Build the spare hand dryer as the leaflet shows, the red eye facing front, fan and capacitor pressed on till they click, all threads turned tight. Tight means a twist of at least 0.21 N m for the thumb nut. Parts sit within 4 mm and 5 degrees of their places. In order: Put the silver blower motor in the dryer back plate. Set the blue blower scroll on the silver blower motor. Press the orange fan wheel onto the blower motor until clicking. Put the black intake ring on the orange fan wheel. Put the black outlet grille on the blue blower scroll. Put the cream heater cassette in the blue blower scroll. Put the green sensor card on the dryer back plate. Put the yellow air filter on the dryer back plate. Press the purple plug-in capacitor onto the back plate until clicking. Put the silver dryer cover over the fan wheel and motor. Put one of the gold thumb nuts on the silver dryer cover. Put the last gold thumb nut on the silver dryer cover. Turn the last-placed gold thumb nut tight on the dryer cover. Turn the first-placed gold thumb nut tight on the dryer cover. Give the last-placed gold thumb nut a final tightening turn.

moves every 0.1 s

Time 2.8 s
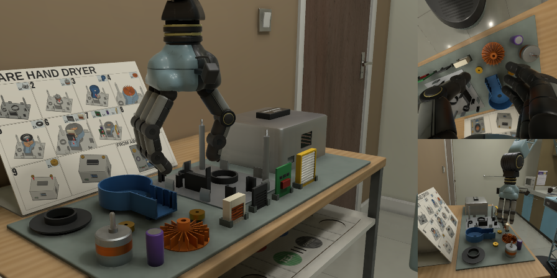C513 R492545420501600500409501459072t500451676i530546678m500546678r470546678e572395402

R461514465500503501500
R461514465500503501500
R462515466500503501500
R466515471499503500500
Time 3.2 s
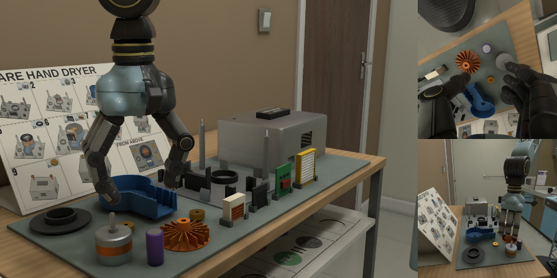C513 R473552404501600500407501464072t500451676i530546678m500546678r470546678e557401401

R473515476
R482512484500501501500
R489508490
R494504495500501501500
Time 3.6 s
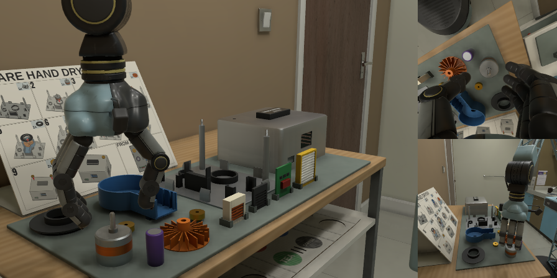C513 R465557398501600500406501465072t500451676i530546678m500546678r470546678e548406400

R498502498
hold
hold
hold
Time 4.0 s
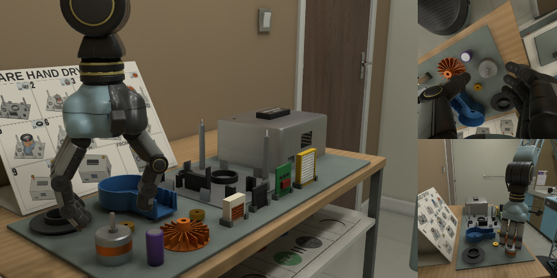C513 R465557398501600500406501466072t500451676i530546678m500546678r470546678e547406400

R500503499
R500507498
R500514498
R501520498
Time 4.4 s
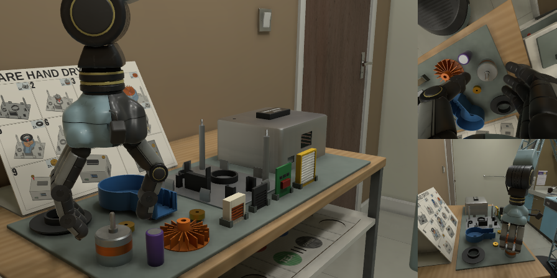C513 R465562397501600500406501466072t500451676i530546678m500546678r470546678e545407401

R501521499
R500518500
R500513500
R500508500
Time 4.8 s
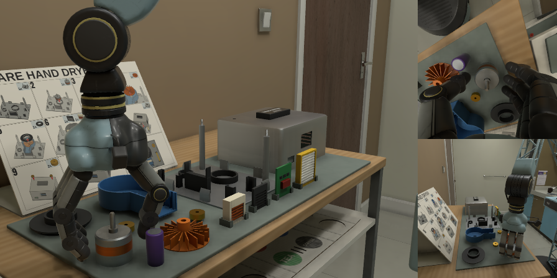C513 R465569397501600500406501466072t500451676i530546678m500546678r470546678e540411402

R500504500
hold
hold
hold
Rt500503500i500497500m500497500r500497500
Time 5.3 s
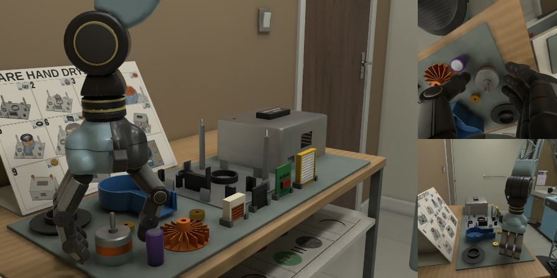C513 R465569397501600500406501466072t500451676i530546678m500546678r470546678e540412402

Rt500507500i500493500m500493500r500493500
Rt500510500i500490500m500490500r500490500
Rt500512500i500489500m500489500r500489500
Rt500512500i500488500m500488500r500488500
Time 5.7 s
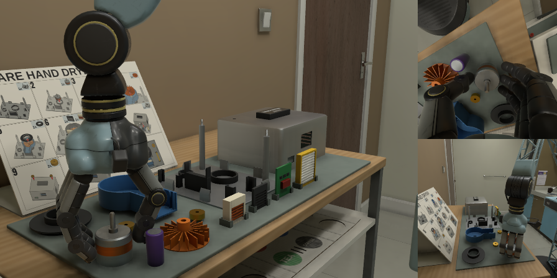C513 R465569397501600500406501466054t500460676i530537678m500537678r470537678e540412402

Rt500501500i500499500m500499500r500499500
Rt500514496i500496498m500494498r500496498
Rt500529490i500489497m500485496r500489497
Rt500539484i500482495m500478494r500482495
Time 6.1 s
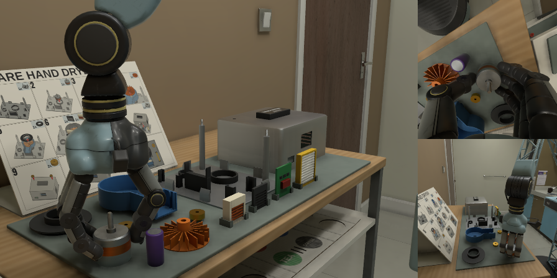C513 R465569397501600500406501466048t500466675i530529676m500537678r470529676e540412402

Rt500534486m500476493
Rt500534485i500485496m500464490r500486496
Rt500534486i500486496
R500498500i500487496
R500494500i500488496
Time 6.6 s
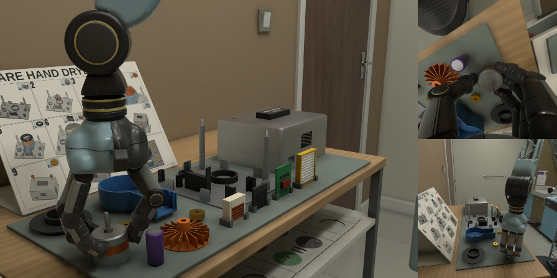C513 R465569397501600500406501466047t500470674i530522676m500539679r470522676e540411402

R501487502500501500500
R504480508500503501500
R509477518500506501500
R515479530500510500500
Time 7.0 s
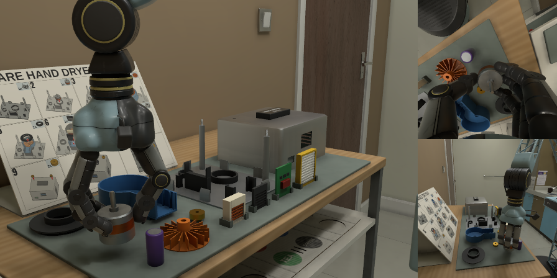C513 R468561402500600500404500472047t500470674i530522676m500540679r470522676e546407402

R519481538500513499500
R521482543500514500500
R522483545500515500500
R523486547500516500500
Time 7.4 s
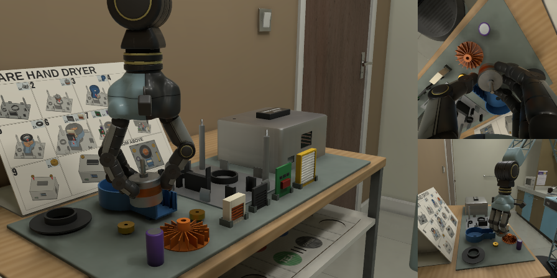C513 R477555420500600500400500493047t500470674i530522676m500539679r470522676e556403404

R523490547500516500500e519496513
R524492547500516500500
R524493548500517500500
R523493548500517500500
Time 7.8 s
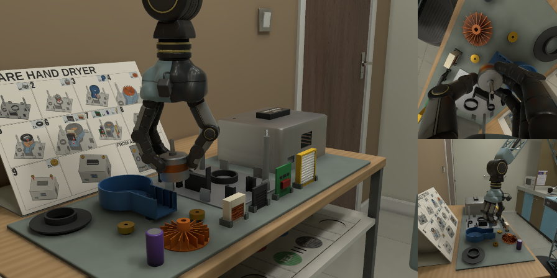C513 R487552440500600499402500518047t500470674i530522676m500539679r470522676e564401409

R523494547500516499500
R524495548500516499500
R523496547501516500500
R523498547501516500500
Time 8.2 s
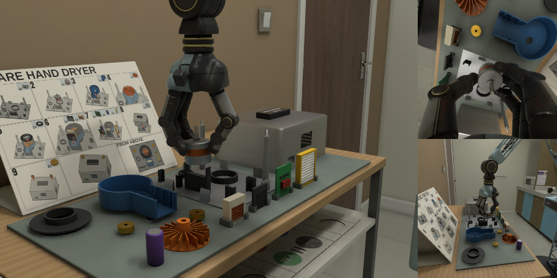C513 R497550461500600500409500541047t500470674i530522676m500539679r470522676e568402414

R523502546501516500500
R522508544500515500500t500533486m500464489
R519513539500513500500
R515514531501510500500
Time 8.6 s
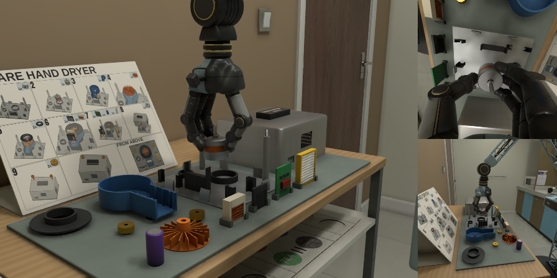C513 R506554477500600499418501558047t500470674i530522676m500539679r470522676e570405422

R510512521501507500500
R506507512501505500500
R504503506
R501500502
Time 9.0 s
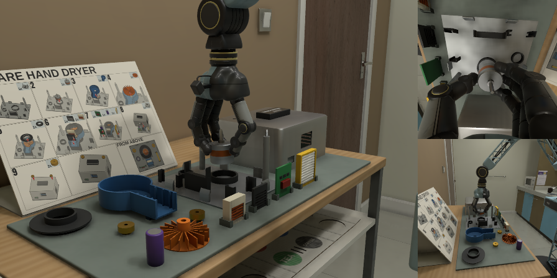C513 R509558483501600500423501564047t500470674i530522676m500539679r470522676e569408426

hold
R500499500
hold
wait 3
R502502499501501502500
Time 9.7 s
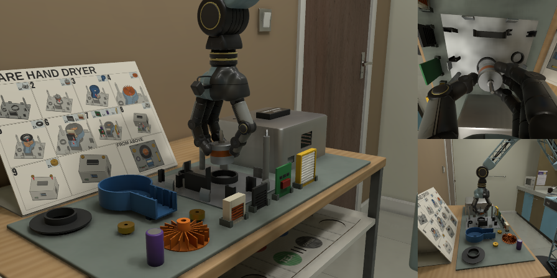C513 R509558484500600500423500564047t500470674i530522676m500539679r470522676e569408426

R503506498503501503500
R504511497503500503500
R503514497503500503500
R503513499
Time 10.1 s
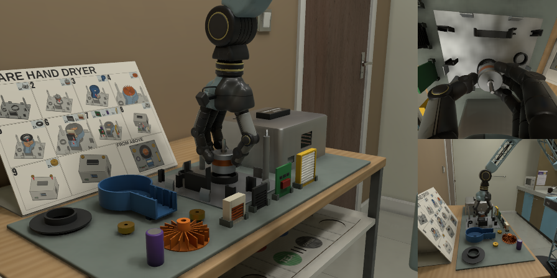C513 R510564483496600504424494565047t500470674i530522676m500539679r470522676e569408426

R501508500
R500506500
R500507499t500533487m500463488
R501507499
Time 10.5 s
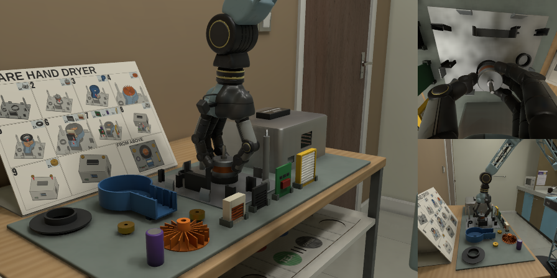C513 R510568483496600504424494565047t500470674i530522676m500539679r470522676e568410427

R501505500
R500502500
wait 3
R500501500t500517495i500494498m500481496r500494498
Rt500501500i500499500m500499500r500499500
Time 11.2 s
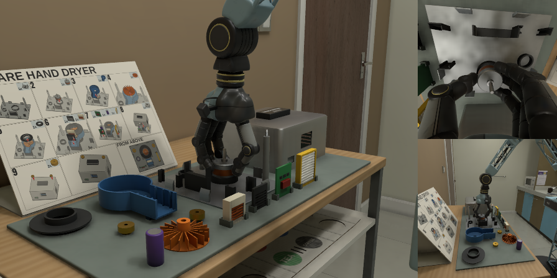C513 R510569483496600504424494565047t500469674i530522676m500539679r470522676e567411428

Rt500499500i500501500m500501500r500501500
hold
Rt500500499i500501500r500501500
Rt500499500i500502500m500501500r500501500
Rt500496500i500506500m500504500r500505500
Rt500490501i500517501m500508499r500516501
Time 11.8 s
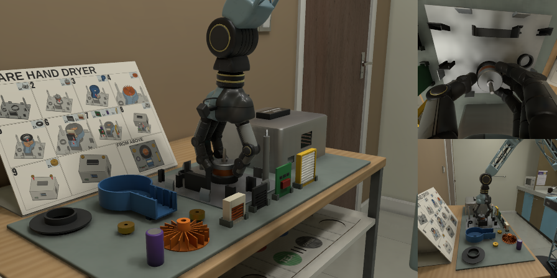C513 R510569483496600504424494565054t500466674i530525676m500543679r470526676e567411428

Rt500487501i500523501m500508499r500522501
Rt500491501i500515502m500504500r500516502
Ri500506501r500506501
Rm500498500
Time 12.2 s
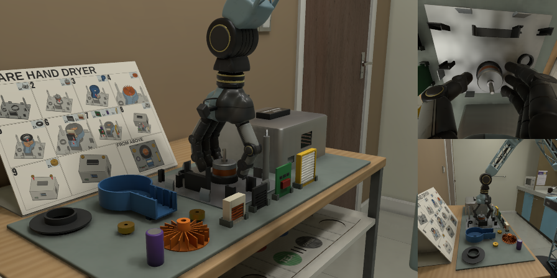C513 R510569483496600504424494565070t500455676i530544678m500548678r470544678e567411428

Rm500497499
Rm500497499
Rm500497500
Rm500497500
hold
R500497500
R500493500
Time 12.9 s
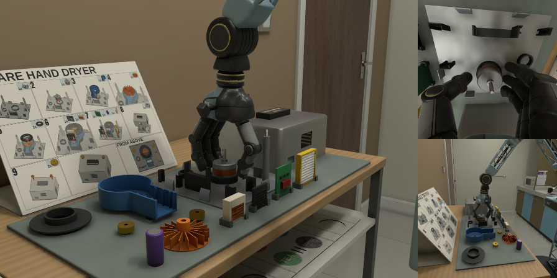C513 R510568483496600504424494565066t500455676i530544678m500544678r470544678e567411428

R500486499
R499479498500498500500
R495476492500492500500
R487477483500483499500
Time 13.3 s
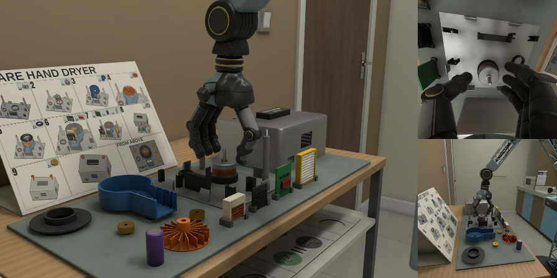C513 R509560480495600504419494558066t500455676i530544678m500544678r470544678e570407424

R480483473499474498500
R476490469499469498500
R475495467499468498500
R475498467499467499500
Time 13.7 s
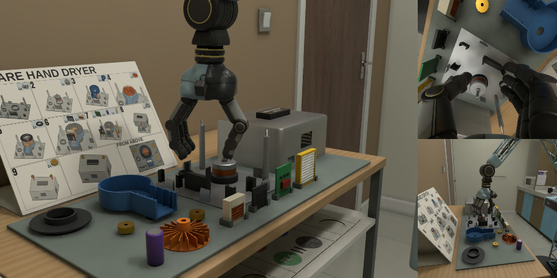C513 R500556469497600502403496522066t500455676i530544678m500544678r470544678e571405421

R475499466499467499500e497504503
R475499467499467499500e495505504
R475499468500468499500e493505504
R475500468500468499500e491506504
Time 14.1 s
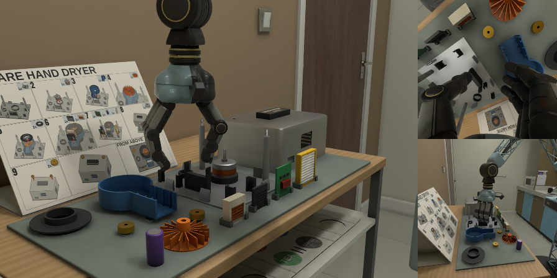C513 R487555453498600500405498468066t500455676i530544678m500544678r470544678e568406422

R477501470499471499500
R481502474499475499500
R483503477500478499500
R484504478500479499500
